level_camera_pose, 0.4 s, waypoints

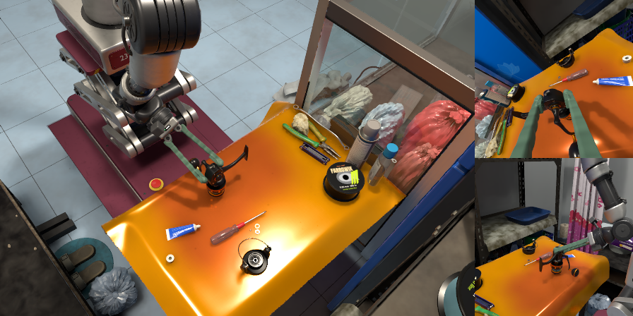R -36 797 528, 71 53 -46, -69 41 -59, 41. Camera 909, 3 82 58, 100 -4 0
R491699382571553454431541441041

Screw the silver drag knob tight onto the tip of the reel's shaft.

R491699383554553434416542465032
